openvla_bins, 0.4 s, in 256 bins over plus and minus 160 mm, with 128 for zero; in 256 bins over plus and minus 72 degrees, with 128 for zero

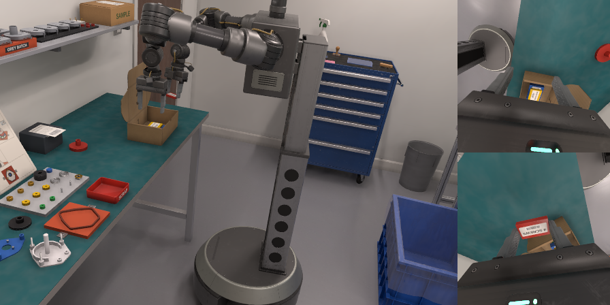R -275 -289 2042, -21 93 29, 82 33 -47, 59. L -306 -176 1636, -11 89 43, -98 -18 12, 80. Base. Camera 791, 11 -89 -44

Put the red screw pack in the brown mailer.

113 168 56 130 99 115 131 128 128 128 128 128 128 185 128 128 128
